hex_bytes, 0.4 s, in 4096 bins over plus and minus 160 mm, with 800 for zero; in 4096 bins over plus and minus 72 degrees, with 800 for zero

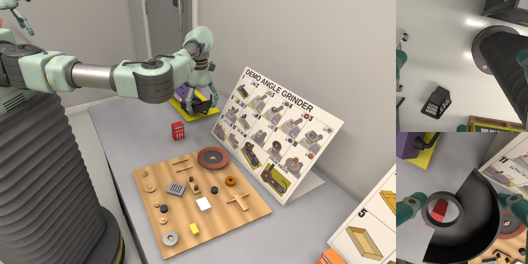R 3 510 838, 0 100 0, 45 0 -89, 93, tips 0 -57 147, 45 26 147, -47 27 147. L -776 325 1133, 0 100 0, 95 0 -31, 142, tips 0 82 147, 71 -41 147, -71 -41 147. Base. Camera 663, 0 61 79, 100 0 0

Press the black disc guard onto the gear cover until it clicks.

88E3377C97FB7FC7F4737800800800800800800800800800800800800800800800000800800800800800800800800800800800800
